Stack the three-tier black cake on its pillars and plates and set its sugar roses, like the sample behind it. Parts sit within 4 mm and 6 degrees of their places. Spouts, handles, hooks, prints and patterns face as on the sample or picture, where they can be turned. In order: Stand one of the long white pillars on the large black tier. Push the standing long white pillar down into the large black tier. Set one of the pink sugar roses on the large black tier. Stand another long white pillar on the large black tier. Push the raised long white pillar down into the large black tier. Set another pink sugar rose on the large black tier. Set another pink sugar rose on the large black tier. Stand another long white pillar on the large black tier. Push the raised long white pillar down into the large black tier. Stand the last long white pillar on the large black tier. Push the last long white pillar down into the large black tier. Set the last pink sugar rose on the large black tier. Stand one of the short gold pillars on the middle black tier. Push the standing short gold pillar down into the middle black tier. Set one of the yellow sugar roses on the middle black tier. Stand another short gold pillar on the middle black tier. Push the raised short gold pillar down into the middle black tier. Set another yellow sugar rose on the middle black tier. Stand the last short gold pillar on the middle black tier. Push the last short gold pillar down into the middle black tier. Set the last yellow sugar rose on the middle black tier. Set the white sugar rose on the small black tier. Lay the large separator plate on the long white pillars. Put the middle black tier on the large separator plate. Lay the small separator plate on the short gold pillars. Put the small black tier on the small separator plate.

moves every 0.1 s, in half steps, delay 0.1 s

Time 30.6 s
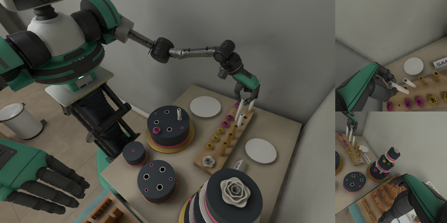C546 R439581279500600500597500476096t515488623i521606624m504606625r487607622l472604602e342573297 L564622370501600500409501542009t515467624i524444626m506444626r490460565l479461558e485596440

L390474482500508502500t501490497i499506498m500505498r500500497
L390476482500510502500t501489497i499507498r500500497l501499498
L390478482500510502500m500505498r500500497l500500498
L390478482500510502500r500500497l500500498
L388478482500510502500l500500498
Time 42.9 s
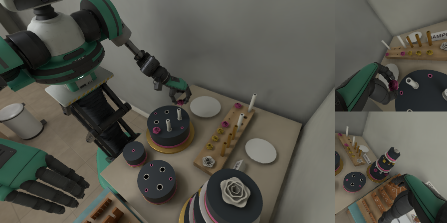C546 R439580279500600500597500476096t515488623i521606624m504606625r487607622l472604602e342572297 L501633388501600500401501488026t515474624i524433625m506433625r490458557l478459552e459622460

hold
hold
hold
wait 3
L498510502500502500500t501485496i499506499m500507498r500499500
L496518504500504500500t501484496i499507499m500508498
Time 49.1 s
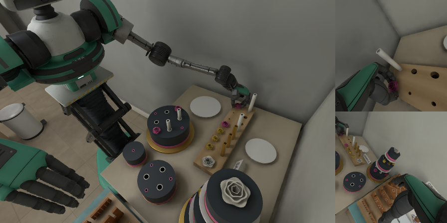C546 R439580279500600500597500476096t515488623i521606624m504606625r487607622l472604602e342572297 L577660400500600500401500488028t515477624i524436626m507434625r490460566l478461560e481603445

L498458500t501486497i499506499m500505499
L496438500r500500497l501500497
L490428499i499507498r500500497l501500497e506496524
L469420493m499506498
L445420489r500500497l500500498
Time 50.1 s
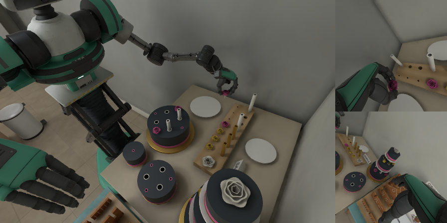C546 R439580279500600500597500476096t515488623i521606624m504606625r487607622l472604602e342572297 L553633397501600500401501488025t515475624i524435625m506434625r490459558l479460552e477609457

L388488482r500499499l500499499e470524519
L386488482e471522515
L386488482
L386488482r499499499l500499500
L390488482
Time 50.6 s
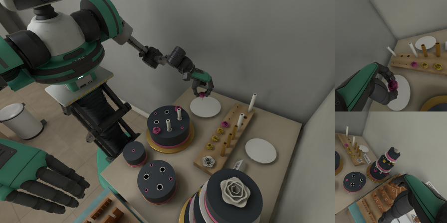C546 R439580279500600500597500477096t515488623i521606624m504606625r487607622l472604602e342572297 L525629393501600500401501488025t515475624i524435625m506434625r490458557l478459551e468616462

L404490485
L420492487500502502500e468522483
L428492485e419548447
L418492484e366564416
L400490483e343554410
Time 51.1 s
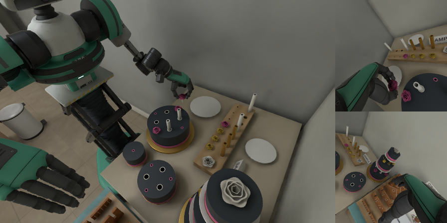C546 R439580279500600500597500476096t515488623i521606624m504606625r487607622l472604602e342572297 L503627390500600499401500489025t515475624i524435625m506434625r490457556l478458551e458623458

L388490484502500500500e355530435
L386494484e378512461
L400510487
L417532490e450504523
L445544493e473504535
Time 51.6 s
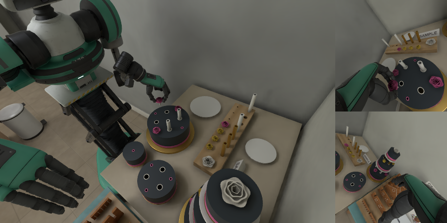C546 R439580279500600500597500476096t515488623i521606624m504606625r487607622l472604602e342572297 L477627386500600499401500488025t515475624i524435625m506434625r490457556l478458551e425631445

L471546495e483502532
L490532497
L496516500
hold
hold
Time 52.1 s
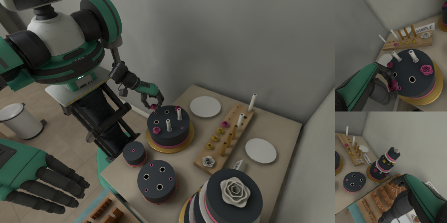C546 R439580279500600500597500476096t515488623i521606624m504606625r487607622l472604602e342572297 L471635386500600500401500488025t515475624i524435625m506434625r490457556l478458551e421631451

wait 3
L502510500502502500500t501486497i499507498m500506498r500499500
L502520500504502498500t501485497i499508498m500507498
L500524502
L498524502t502484496
L500526502i498509498m500507497
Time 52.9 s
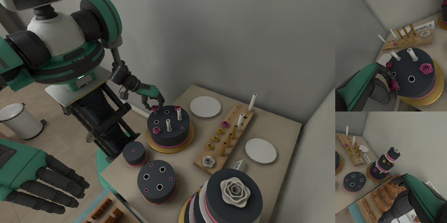C546 R439580279500600500597500476096t515488623i521606624m504606625r487607622l472604602e342572297 L471638386501600501401501489025t515474624i524435625m506434625r490457556l478458551e420631453

L500530500
L500530500
L500526502
L500516502
hold
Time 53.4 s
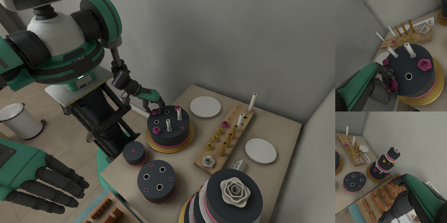C546 R439580279500600500597500476096t515488623i521606624m504606625r487607622l472604602e342572297 L471644386501600501401501489025t515474624i524435626m506434625r490457556l478458551e419631456

hold
L500504500t501492499i499505499m500504499
L500502500t500501500i500501500m500501500
L500498500i500499500m500499500
L498496502t500502500i500498500m500498500
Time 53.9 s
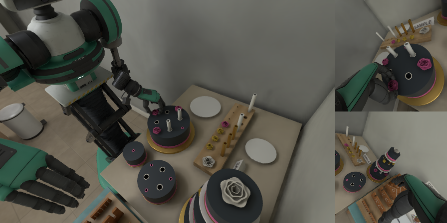C546 R439580279500600500597500476096t515488623i521606624m504606625r487607622l472604602e342572297 L471644385501600501401501489027t515476624i524434626m506433625r490457556l478458551e419631456

L498488500t500502500i500498500m500498500
L500480500t500503500i500498500m500497500
L502472500t500506500i500491499m500493500r500502503l501502502
L502468500500502500500t500504500i500492499m500494500r500501503l501502503
L512456497500510502500i500494500r500502506l501502506
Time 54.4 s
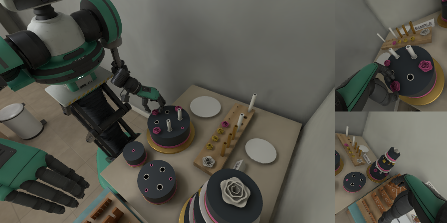C546 R439580279500600500597500476096t515488623i521606624m504606625r487607622l472604602e342572297 L471640386501600501401501489038t515480624i524428626m506427625r490458558l478459552e419631454

L528444493500518502500i500499500
L557442487500528500500
L581448480500534500500r500500502l500500502e569496467
L594456477500536500500r500500502l500500502e575492469
L596462477500538500500r500500502e578486475
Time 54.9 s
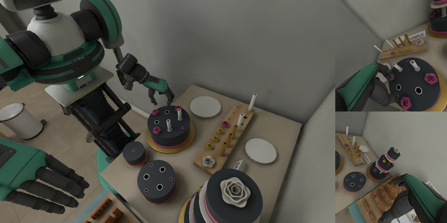C546 R439580279500600500597500476096t515488623i521606624m504606625r487607622l472604602e342572297 L484627383501600502401500511042t515482624i524425625m506425625r490459563l479461558e429631448

L592466477498538500500r500500502e594478495
L590466480498540500500e614468516
L591466482498538500500r500501501e619458527
L593466481498538502500e598456513
L594466479498538502500e576458495
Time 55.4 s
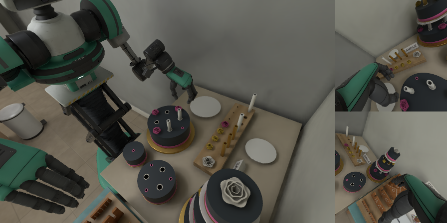C546 R439580279500600500597500476096t515488623i521606624m504606625r487607622l472604602e342572297 L507618377501600502410500544042t515482624i524425625m506425625r490460566l478461559e454624447

L596464477498538500500
L596466477498536500500
L592466477498530500500
L575474483498522500500
L553482489498514498500
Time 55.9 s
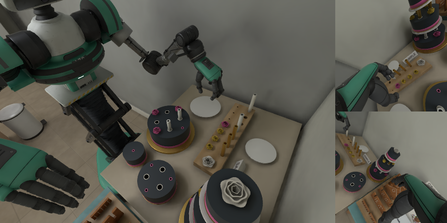C546 R439580279500600500597500476096t515488623i521606624m504606625r487607622l472604602e342572297 L530609371500600501428499569042t515482624i524425625m506425625r490460566l478461559e472612442

L528492495
hold
L500500500500500500500
hold
hold
R500502500 L500504500
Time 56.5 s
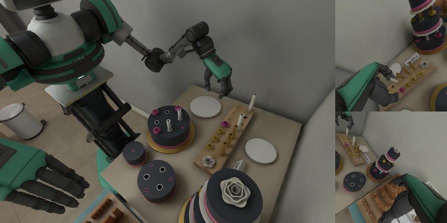C546 R439580279500600500597500476096t515488623i521606624m504606625r487607622l472604602e342572297 L536607370500600500431500572042t515482624i524425625m506425625r490460566l478461559e476608440

R500512500e504516500 L500514500e502512502
R500530500e510542497 L500532500e506530503
R502550500502500502500e514564497 L500550498e511548505
R504556498e512570495 L502556498e511554505
R502554498e510566495 L502552500500500500500e511552505
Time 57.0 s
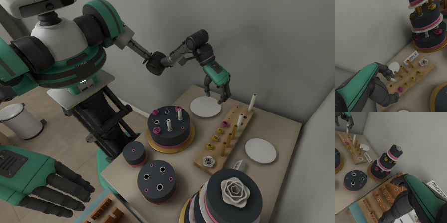C546 R439588279500600500597501476096t515488623i521606624m504606625r487607622l472604602e344580297 L535615369500600501431500572042t515482624i524425625m506425625r490460566l478461559e476614441

R498542502e508562495 L500542502e513548505
R496526504e513556493 L498524500e518542500
R496506502498500498500e514536495 L498506500e516524499
hold
L500492502
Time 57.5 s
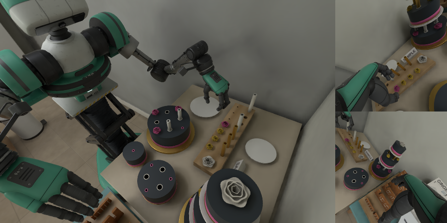C546 R439596279500600500597500476096t515488623i521606624m504606625r487607622l472604602e346594296 L536623369500600501431500572042t515482624i524425625m506425625r490460566l478461559e480625442

hold
hold
L524506494500506500500t500497500i500503500m500503500
L551510485500514500500t501495500i500502500
L581512480500526500500t501484497i499508499m500507498r500499498l501500498
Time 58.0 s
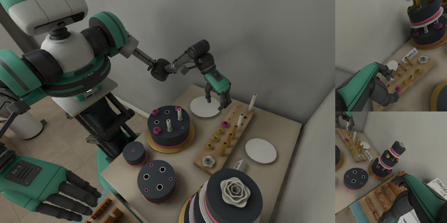C546 R439595279500600500597500476096t515488623i521606624m504606625r487607622l472604602e346594296 L538623369500600501433500574039t515480624i524426625m506426625r490460566l478461559e480624442

L594516477498534500500t500496500i500502500m500502500r500499500l501500500
L600518477498536500500t500503500i500500501m500499500r500500501l500500501
L596522475498534500500i500497500
L571524481498528498500
L539526490498520498500
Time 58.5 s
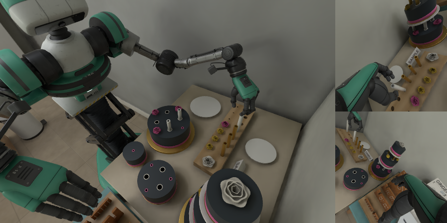C546 R439595279500600500597500476096t515488623i521606624m504606625r487607622l472604602e346594296 L562627363499600501456499590035t515478624i524428625m506427625r490460566l478461560e490609433

L516518497498512498500
hold
L500500500500500498500
hold
hold
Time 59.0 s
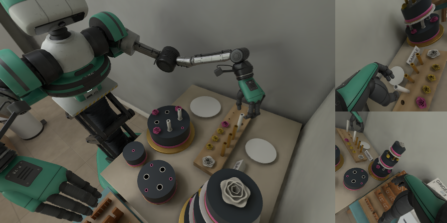C546 R439595279500600500597500476096t515488623i521606624m504606625r487607622l472604602e346594296 L565630362500600500463500593036t515479624i523428625m506427625r490460566l478461560e491603430

hold
L500518502t500495500i500503500m500504500
L498534504
L498544502i500503500m500504500
L500536500t500496500i500503500m500504500
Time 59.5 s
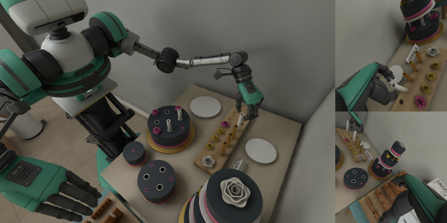C546 R439595279500600500597500476096t515488623i521606624m504606625r487607622l472604602e346594296 L565635362500600500463500593029t515475624i523430625m506431625r490460566l478461560e491605431

L500522500i500503500m500504500
Lt500497500i500503500m500504500
Lt500497500i500503500m500504500
Lt500497500i500503500m500504500
Lt499497500i500503500m500504500
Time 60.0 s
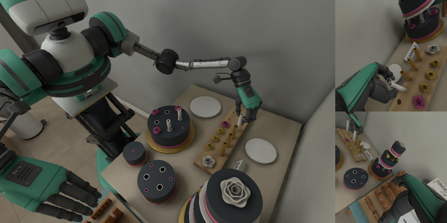C546 R439595279500600500597500476096t515488623i521606624m504606625r487607622l472604602e346594296 L565639362500600500462500593020t516470624i523434625m506436625r490460566l478461560e490607431

Lt499497500i500503500m500505500
Lt500497500i500503500m500505500
L500496500t500496500i500503500m500505500
L500480500t500501500i500503500m500502500
L500460500500502500500i500504501m500499500
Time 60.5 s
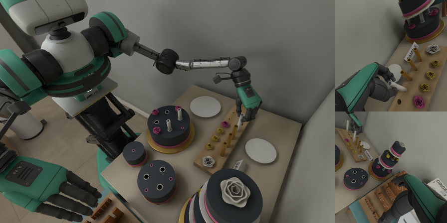C546 R439595279500600500597500476096t515488623i521606624m504606625r487607622l472604602e346594296 L565638362500600500462500593012t515467625i523439625m506442626r490460566l478461560e490606431

L498442500
L496432500500506500500i500505500
L486416503500512500500i500507500
L473406509500518500500i500507500
L453406514500522500500t500498499i500501499m500502499
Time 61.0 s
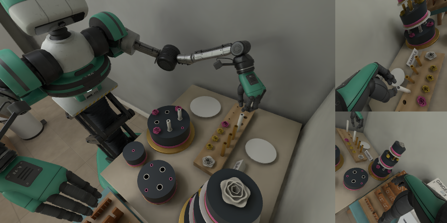C546 R439595279500600500597500476096t515488623i521606624m504606625r487607622l472604602e346594296 L563621363500600500468500595010t515469624i524446626m506441626r490460566l478461560e492601430

L435416518500524502500t501493499i499502498m500505499r500500498l501500499
L418434524500526502500t500496500i500502499m500505500r500500499l501500500
L406448527500526502500t500497501m500504501
L398464532500524502500t499498501m500504501r500500501
L397474534500524502500t500496500m500504500e492534547
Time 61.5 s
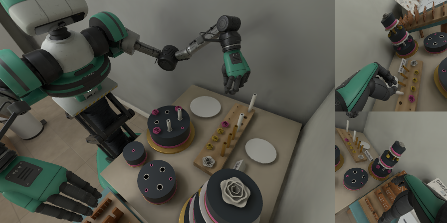C546 R439596279500600500597500476096t515488623i521606624m504606625r487607622l472604602e346594296 L544604368501600500489500599001t515464624i524450625m506446626r490460566l479461559e492604435

L395482534500524502500t500495500e500522568
L395484532500524504500t500495500e505508580
L393486532500524504500t500498499m500502499e506498582
L393486532500524504500t501493497i499503499m500504498r500500498l500500499e506488584
L393490532500524504500t501494498m500503498r500500497l500500497e504484582
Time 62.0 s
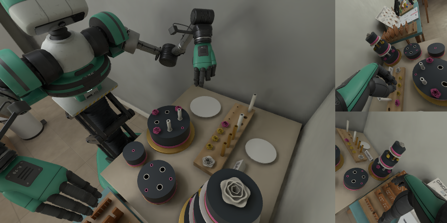C546 R439595279500600500597500476096t515488623i521606624m504606625r487607622l472604602e346594296 L518599377502600500509500600000t515460624i524450625m506450625r490460566l479461560e492609451

L393494532500522504500t500496499i500502499m500502499r500500497e499482576
L393508532500524504500r500500497l500500497e492490569
L398522530498524504500l500499498
L416546526500524504500i499502500r500499498
L439558518500522502500
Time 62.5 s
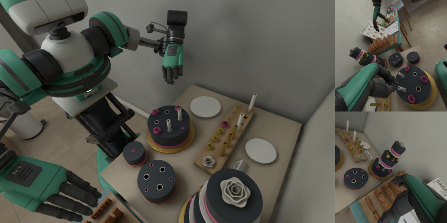C546 R439596279500600500597500476096t515488623i521606624m504606625r487607622l472604602e346594296 L491601385501600500529500596000t515459624i524450625m507450625r490460562l479460556e491606469

L465560509500516502500r500499499
L484548505500510502500
L496528502
hold
hold
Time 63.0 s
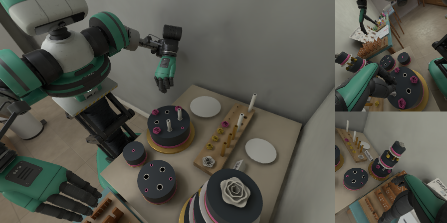C546 R439595279500600500597500476096t515488623i521606624m504606625r487607622l472604602e346594296 L485613387500600500539500592000t515459624i524450626m507450625r490459561l478460555e486611476

hold
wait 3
L520502494500498500500t500498499i500500499m500499499
L543506488500492500500t500507500i502489501m500491500r500500502l500500501
L570512479500486500500t500516500i502482500m500485500r500501504l500500502
L588516474500480500500t500519501i500481501m499481501r500501505
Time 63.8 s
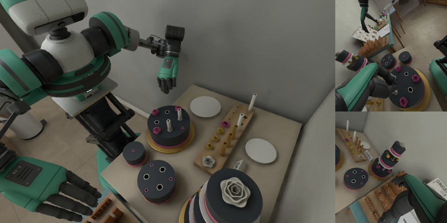C546 R439595279500600500597500476096t515488623i521606624m504606625r487607622l472604602e346594296 L489613386500600500537500593000t515460624i524449625m507448625r490459561l478460555e486611475

L600516471500474498500t500514500i499486499m499485500r500501503l500500502
L604518468500472498500
L605518468500470498500m500497500
L604518468500468498500i500499500l500500501
L604516470500466498500
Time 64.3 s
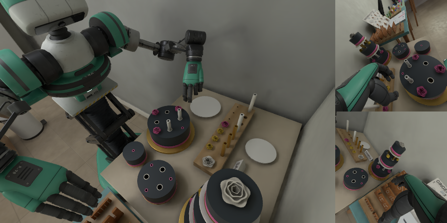C546 R439595279500600500597500476096t515488623i521606624m504606625r487607622l472604602e346594296 L513617378499600501517500599036t515479624i524428625m506428625r490460566l478460558e490610467

L604516470500464498500l501501501
L606518470500466496500
L604518468500466496500
L604516468500468498500
L604516468500470498500
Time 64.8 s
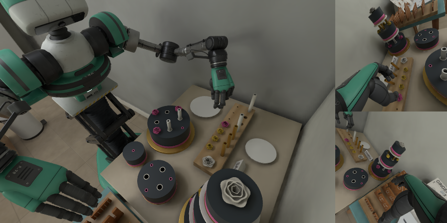C546 R439595279500600500597500476096t515488623i521606624m504606625r487607622l472604602e346594296 L540622370499600501487499599036t515479624i524428625m506428625r490460566l479461559e493607455

L600518471500474496500
L588522474500478496500
L565526482498482496500
L539526488498486498500
L518518496500490498500
